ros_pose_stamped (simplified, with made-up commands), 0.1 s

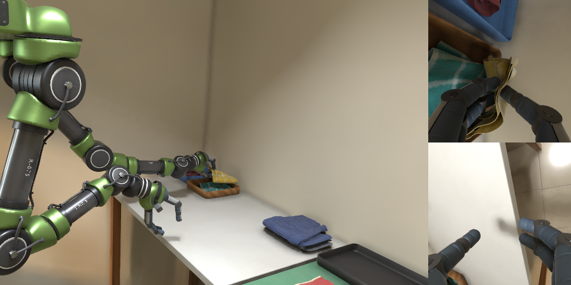R 441 -148 872, 50 0 -87, -85 16 -50, 50, tips 0 -34 146, 12 33 147, -12 33 147. L 874 259 890, 81 28 -52, 52 7 85, 0, tips 0 8 146, 12 -8 148, -12 -7 148. Base. Camera -96 -1167 1376, 55 81 -20, 83 -55 6
right_pose: {position: {x: 0.4412, y: -0.1481, z: 0.8718}, orientation: {x: -0.627, y: 0.734, z: -0.169, w: 0.197}}
right_gripper: {position: 0.0502}
right_thumb: {thumb_x: 0.0000, thumb_y: -0.0343, thumb_z: 0.1458}
right_index: {index_x: 0.0115, index_y: 0.0329, index_z: 0.1469}
right_middle: {middle_x: -0.0115, middle_y: 0.0331, middle_z: 0.1472}
left_pose: {position: {x: 0.8742, y: 0.2589, z: 0.8905}, orientation: {x: 0.542, y: 0.682, z: 0.413, w: 0.264}}
left_gripper: {position: 0.0000}
left_thumb: {thumb_x: 0.0000, thumb_y: 0.0083, thumb_z: 0.1459}
left_index: {index_x: 0.0115, index_y: -0.0077, index_z: 0.1476}
left_middle: {middle_x: -0.0115, middle_y: -0.0070, middle_z: 0.1475}
base: {forward: 0.0000, left: 0.0000, turn_left: 0.000}

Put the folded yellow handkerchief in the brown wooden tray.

right_gripper: {position: 0.0503}
right_thumb: {thumb_x: 0.0000, thumb_y: -0.0344, thumb_z: 0.1457}
right_index: {index_x: 0.0115, index_y: 0.0334, index_z: 0.1466}
right_middle: {middle_x: -0.0115, middle_y: 0.0327, middle_z: 0.1472}
left_pose: {position: {x: 0.8670, y: 0.2589, z: 0.8853}, orientation: {x: 0.552, y: 0.689, z: 0.398, w: 0.247}}
left_thumb: {thumb_x: 0.0000, thumb_y: -0.0066, thumb_z: 0.1390}
left_index: {index_x: 0.0115, index_y: 0.0054, index_z: 0.1416}
left_middle: {middle_x: -0.0115, middle_y: 0.0054, middle_z: 0.1415}
base: {forward: 0.0001, left: 0.0001, turn_left: 0.000}
